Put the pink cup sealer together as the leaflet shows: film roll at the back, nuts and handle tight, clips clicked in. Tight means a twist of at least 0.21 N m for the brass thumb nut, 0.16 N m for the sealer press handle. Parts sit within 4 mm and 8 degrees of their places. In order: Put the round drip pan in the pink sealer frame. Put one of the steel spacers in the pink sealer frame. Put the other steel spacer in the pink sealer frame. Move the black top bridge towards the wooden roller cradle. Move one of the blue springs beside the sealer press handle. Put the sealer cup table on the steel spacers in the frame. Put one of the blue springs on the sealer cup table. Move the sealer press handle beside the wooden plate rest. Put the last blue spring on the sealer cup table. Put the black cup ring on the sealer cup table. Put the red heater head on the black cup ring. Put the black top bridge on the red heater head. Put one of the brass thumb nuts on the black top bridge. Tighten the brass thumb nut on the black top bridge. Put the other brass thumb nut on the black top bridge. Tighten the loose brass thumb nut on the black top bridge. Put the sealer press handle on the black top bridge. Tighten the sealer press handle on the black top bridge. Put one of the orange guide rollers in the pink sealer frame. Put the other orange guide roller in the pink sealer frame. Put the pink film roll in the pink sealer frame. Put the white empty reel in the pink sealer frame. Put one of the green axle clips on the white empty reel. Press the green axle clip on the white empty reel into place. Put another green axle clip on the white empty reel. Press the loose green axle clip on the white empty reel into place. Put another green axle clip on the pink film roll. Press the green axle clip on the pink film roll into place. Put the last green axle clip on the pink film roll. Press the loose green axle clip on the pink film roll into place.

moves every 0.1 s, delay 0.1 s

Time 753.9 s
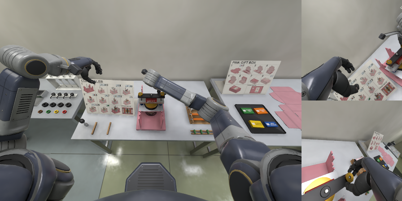C552 R520629365497600503570500571028t516524624i525568626m505567625r490543556l478542551e573593307 L433580348507597525476526407042t516482624i524425625m506424625r490460566l479461560e383587266 E500552

R501499500500451501500m501503500r500496505l500499503e544499482
R501499500500450501500t499500500i499500500r500498505l501498506
R501499500500450501500m500501500r500500504l501497504
R500499500500451501500r500501503l501499503e529494484
R500498500500454501500r500500502l500500502
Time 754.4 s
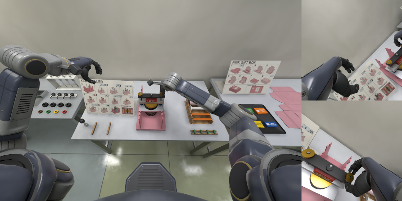C552 R520629365496600499486501599034t515522624i524571626m506571625r490541564l479539558e593592297 L433580348507597525476526407042t516482624i524425625m506424625r490460566l479461560e383587266 E500552

R500498501500456501500r500500502
R500499501500457501500e505491501
R500498501501457502500r500500501e499489507
R499498500500456502500
R499498500500455501500
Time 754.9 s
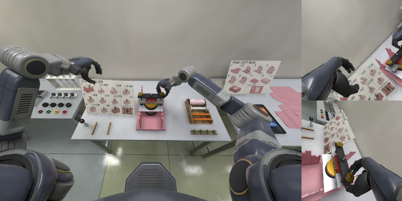C552 R520629365498600496417501556034t515522624i524571626m506571625r490541566l478539560e595587299 L433580348507597525476526407042t516482624i524425625m506424625r490460566l479461560e383587266 E500552

R499499499500453501500
R499499499500452500500
R498499499500455500500e459480526
R499498499501464501500
R500498498501476501500
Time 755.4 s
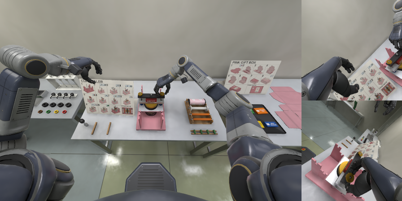C552 R519629365501600495403500475034t515522624i524571626m506571625r490541566l478539560e577580311 L433580348507597525476526407042t516482624i524425625m506424625r490460566l479461560e383587266 E500552

R501499498500489500500
hold
hold
hold
hold
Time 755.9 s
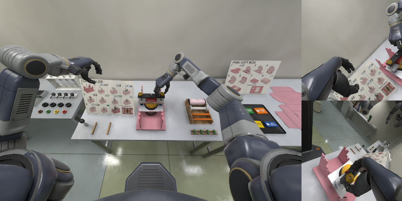C552 R519629365501600495408499461034t515522624i524571626m506571625r490541566l478539560e573579313 L433580348507597525476526407042t516482624i524425625m506424625r490460566l479461560e383587266 E500552

hold
R501500499
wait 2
Rt500502500i500496500m500497500
R500499498500501500500t500511500i500493500m500489500
R500499498500503500500
R501500499500506500500t500501500i500493500m500494500
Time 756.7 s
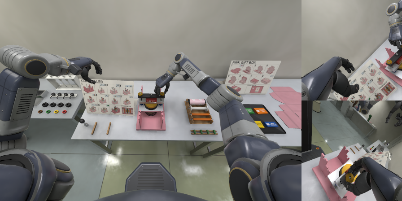C552 R519629365502600495407500463023t515527625i524566626m506564626r490541566l478539560e574579312 L433580348507597525476526407042t516482624i524425625m506424625r490460566l479461560e383587266 E500552

R501500498500515500500t501506498i499495498m500498498
R502500498500526500500t502520494i498490497m500492496r500500498l501500498e529510486
R503500499501537500500t504533488i498486495m499487494r500500497
R503500499501545500500t505534486i498484494m499486493l501500497
R502499498500547500500t506534486i497482494m499485493r500500497
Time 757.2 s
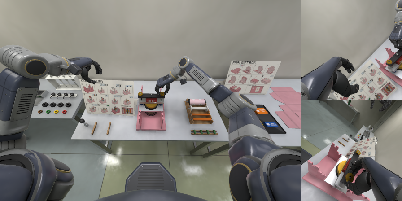C552 R520629365500600496401501517019t513530624i525564626m505563625r490541563l479539557e589585303 L433580348507597525476526407042t516482624i524425625m506424625r490460566l479461560e383587266 E500552

R502499498500546501500i496481493m500484493r500500497l501500498e525506480
R501500499500544501500t507532487l501500498e517505485
R501500498500543500500r500500497l500500498
R501500498500543500500
R501500498500543500500t505533486r500501497l500500498
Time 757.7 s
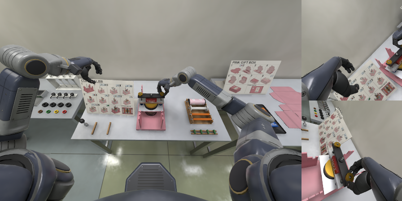C552 R520629365496600498446500584019t515529624i523565626m506562625r490540560l479539554e598588296 L433580348507597525476526407042t516482624i524425625m506424625r490460566l479461560e383587266 E500552

R501500498500544500500
R501500498499547500500r500501498l500501498
R500500498499549499500e468503520
R500500498500549499500
R500499498500550499500r500501499l500501499
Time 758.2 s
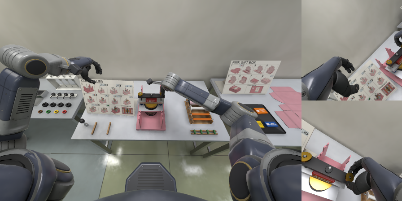C552 R520629365495600502530500595019t514529624i523565626m506562625r490541557l478540552e585591303 L433580348507597525476526407042t516482624i524425625m506424625r490460566l479461560e383587267 E500552

R501500498499550499500e452498521
R501500498499547499500
R501499498499538499500
R501499498499526499500
R501499499499513499500
